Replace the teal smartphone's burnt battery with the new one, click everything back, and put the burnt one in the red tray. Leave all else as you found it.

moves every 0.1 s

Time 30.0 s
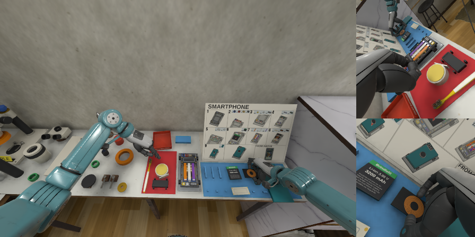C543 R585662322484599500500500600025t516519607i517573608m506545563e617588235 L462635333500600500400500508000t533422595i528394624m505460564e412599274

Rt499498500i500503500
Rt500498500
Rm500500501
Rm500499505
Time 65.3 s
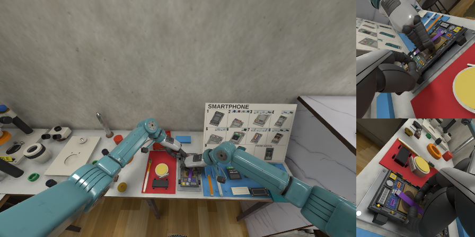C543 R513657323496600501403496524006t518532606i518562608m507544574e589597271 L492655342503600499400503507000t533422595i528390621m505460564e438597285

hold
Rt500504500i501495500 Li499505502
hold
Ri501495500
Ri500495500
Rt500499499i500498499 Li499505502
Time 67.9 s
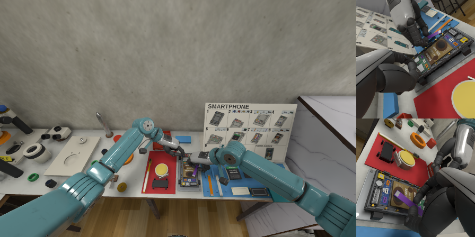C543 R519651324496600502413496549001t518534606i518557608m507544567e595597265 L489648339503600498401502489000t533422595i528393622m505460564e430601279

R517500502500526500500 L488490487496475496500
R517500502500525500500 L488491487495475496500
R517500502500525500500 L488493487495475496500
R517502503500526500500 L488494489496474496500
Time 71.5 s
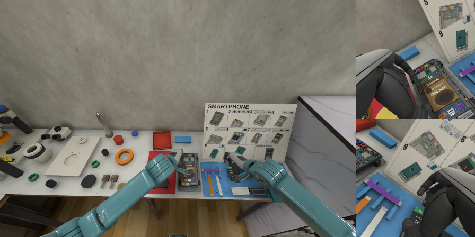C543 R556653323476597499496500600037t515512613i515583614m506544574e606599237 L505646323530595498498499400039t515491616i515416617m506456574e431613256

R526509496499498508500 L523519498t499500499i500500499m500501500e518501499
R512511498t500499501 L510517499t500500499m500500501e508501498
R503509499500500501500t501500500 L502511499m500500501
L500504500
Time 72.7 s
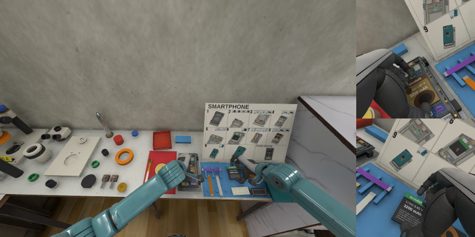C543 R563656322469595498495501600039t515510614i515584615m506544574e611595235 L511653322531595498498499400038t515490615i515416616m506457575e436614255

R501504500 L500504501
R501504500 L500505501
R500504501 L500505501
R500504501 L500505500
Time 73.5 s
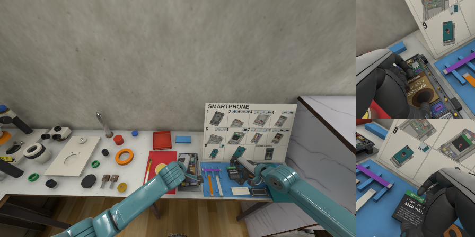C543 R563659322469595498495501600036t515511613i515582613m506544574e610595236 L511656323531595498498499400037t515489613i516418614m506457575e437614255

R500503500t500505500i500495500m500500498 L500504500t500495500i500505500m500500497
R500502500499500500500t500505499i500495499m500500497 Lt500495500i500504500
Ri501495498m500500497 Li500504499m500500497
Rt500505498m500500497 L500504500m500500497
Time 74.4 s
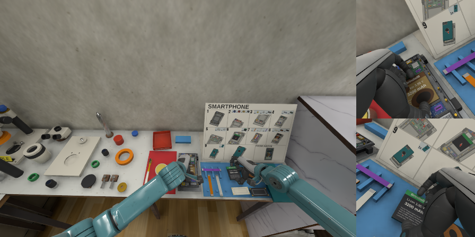C543 R563659322469595497495501600036t515512612i515581613m506544567e610596236 L511656323531595498498499400036t515489613i515419614m506456567e437614255

R495489500 L499499499
R484486501m500500497 L500497500t500496499i500504499m500499499
R472487501500501500500 L499494500t500496499i500505499m500499498
R463490501500502500500 L497488500
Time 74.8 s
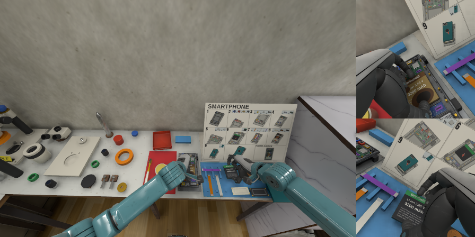C543 R556655322469595497495501600036t515512612i515581613m506544564e608598236 L511655323531595498498499400035t515487613i515419614m506456565e437614255

R460494502t501506499m500501499 L493484500i501505499m500499498
R459496501500502500500 L478484500
R459496501 L462488499
R459496501501501500500 L452494498e457496493
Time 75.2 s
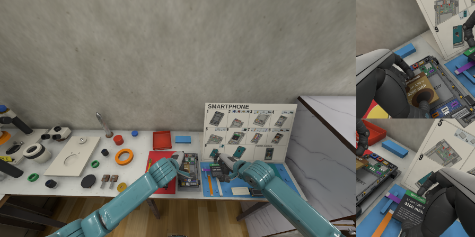C543 R539652322469595498498501600036t515512612i515581613m506545563e596606239 L502649322531595498498499400036t515488613i515419614m506455563e429614254

R459497501500502500500 L449498499
R460497501500502500500 L448500499
R460497501 L448500499
R461499501500501500500 L448500498
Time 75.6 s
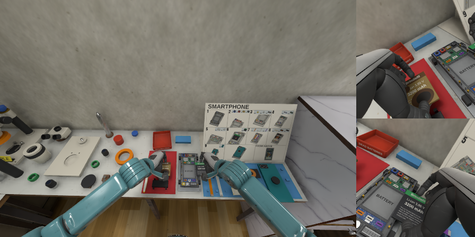C543 R522651323469595499500501600036t515512612i515581613m506545563e582612242 L480648322531595498498499400036t515488613i515419614m506455563e410610249

R464501501500502500500 L448500498
R474506500 L448502499e457477489
R485509500 L450504499
R494507500 L458515499
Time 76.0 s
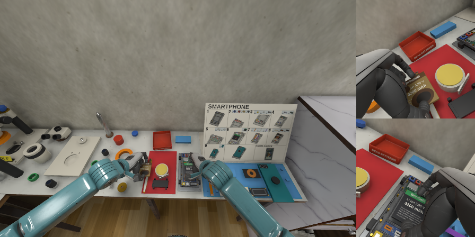C543 R510653323469595499502501600036t515512612i515581613m506545563e572615243 L458649321531595498498499400036t515488613i515419614m506455563e392601244

L468526499
R501501500 L481528499
L493523500
L499516500
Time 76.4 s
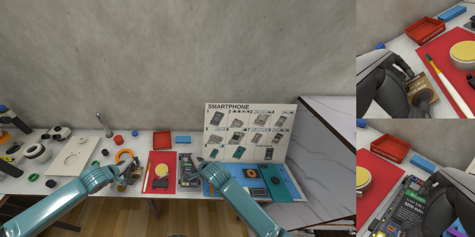C543 R510654323469595499502501600036t515512612i515581613m506545563e572615243 L448659321531595498498499400036t515488613i515419614m506455563e389599241

L501508500
L501503500
hold
hold
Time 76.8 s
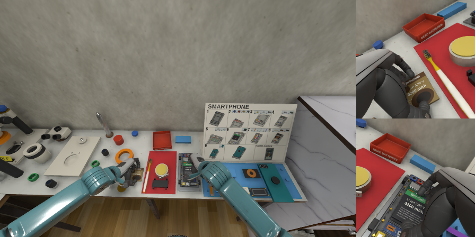C543 R510654323469595499502501600036t515512612i515581613m506545563e572615243 L449661321531595498498499400036t515488613i515419614m506455563e390599241

R500502500503500499500
R500504500505500498500
R499504499
R499504499
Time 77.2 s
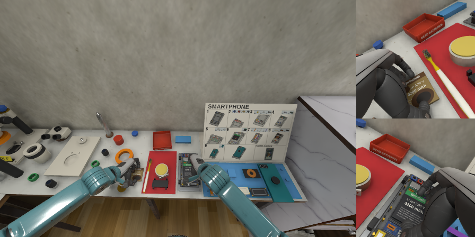C543 R510655323471596504502497600036t515512612i515581613m506545563e571615241 L449661321531595498498499400036t515488613i515419614m506455563e390599241

hold
R499501499
hold
R498500499
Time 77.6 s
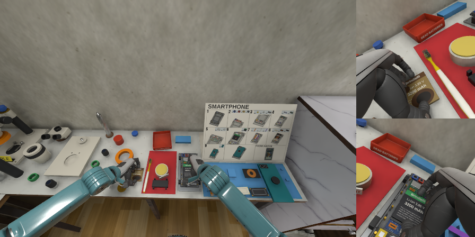C543 R509656323471596504502497600036t516512612i515581613m506545563e571615241 L449661321531595498498499400036t515488613i515419614m506455563e390599241

R499500499499500501500
R500501500498500502500
R501501501498500502500
R501501501498500502500
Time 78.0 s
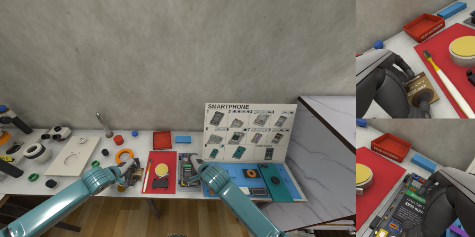C543 R509656323468595501502499600036t515512612i515582613m506545563e571615241 L449661321531595498498499400036t515488613i515419614m506455563e390599241

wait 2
Rt500504500i500496499 L500501500t501496499i500503499
Rt500501500i500498500 Lt500499500i500501500
Rt500499501i500501501 Lt500500501i500500501
Rt500499502i500502502 Lt500502503i500499503
Ri500502502 Lt500503504i500497504
hold
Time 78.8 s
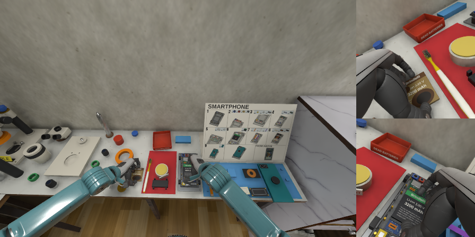C543 R510656323468595501502500600037t516512613i515583615m506545563e572615242 L449661321531595498498499400040t515490616i515417617m506455563e390599241

R500500500t500499501 L500500500i500499502
R502495500 L500495500t500500501
R506490501500500499500t500498501 L500488500t499500501i500500501
R517488502500500494500m500499504e511496506 L501481500500500501500m500501502
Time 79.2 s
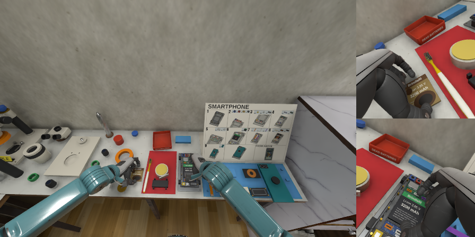C543 R512653323469595500502500600039t516511614i515584615m506545563e573615242 L449658321530595498498499400040t515490617i515416618m506455563e389599241

R527491503500500489500t500502496i500497496m500499512e515495507 L506476499500500503500t500501500i500499500m500501505
R537495504500500486500t501508492i501491493m500499511e518494507 L517474499501500509500m500500506
R542499504499500484500t501512493i501488494 L528474499502500514500t501502502i500496504m500500506
R538505503499500485500t501510496i501490497 L535478499502500516500t501505506i500494507m500500505
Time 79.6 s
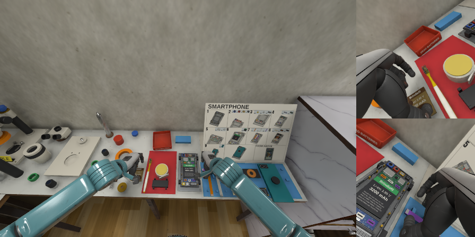C543 R528652325490600500502500600024t516519607i516573609m506543574e580612245 L456647320516599500498500400043t515492619i515413621m506455570e393601244

R529511503500500487500t501509499i501491499 L536483498501500515500t500504506m500501504
R517515502500500492500t501509499 L530488498501500512500t500503504m500501503
R507514501i501494499 L521492498501500508500t501501502
R502509499500500499500i501495500 L510496499501500504500t502501501
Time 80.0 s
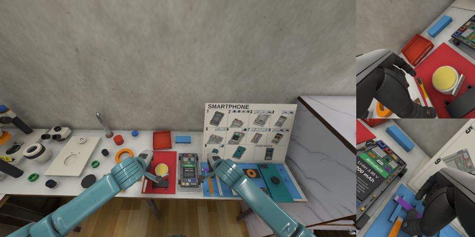C543 R535658325500600500502500600010t518529606i517565608m506543574e582611245 L467643320501600502498502400048t516496624i515409625m506457574e407608251

Rt499498500i500499499 Lt501501500
Rt499497499i500496499m500500498 L500500500t499500500
Rt501500500i500498500m500501500 Lt498500500
Rt501503500m500500501
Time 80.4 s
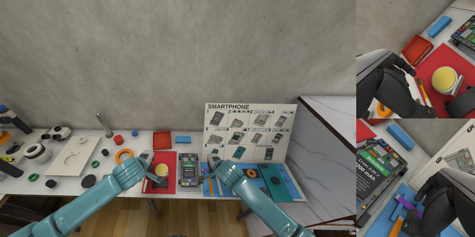C543 R535658325500600500502500600010t517528606i518562607m506544574e582611244 L467643320500600502498502400049t515497624i515409625m506457574e408608252

Rt501504501m500500501
R500501500t500501500i500498500
R500502501t500501500i500499500
R501504501t500501499i500498499
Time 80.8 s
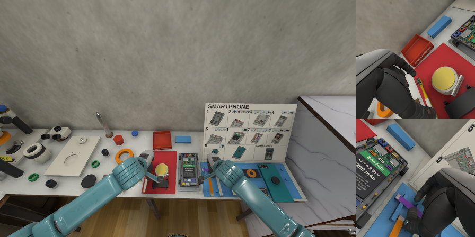C543 R535659325500600500502500600007t518531606i518561608m506543574e582611245 L467643320500600502498502400049t515497624i515409625m506457574e408608252

R501505501t500501500i500501500
R500506500
R500505500
R500505500
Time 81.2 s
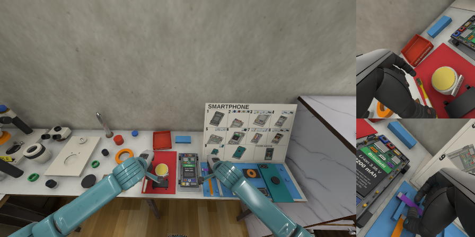C543 R535661326500600500502500600006t518532606i518562608m506543574e582612244 L467643320500600502498502400049t515497624i515409625m506457574e408608252

hold
hold
hold
Rt500505500i501495500
hold
